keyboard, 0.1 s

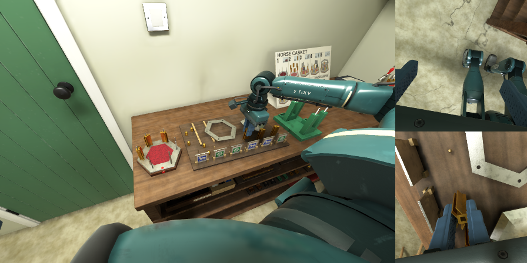R 206 409 434, 0 100 0, -27 0 96, 16. L -364 252 28, -1 100 0, 87 0 49, 110. Base. Head -29 43. Camera 485, 0 69 73, 100 0 0

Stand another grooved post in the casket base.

R> a17 r11 s3 e5 x16
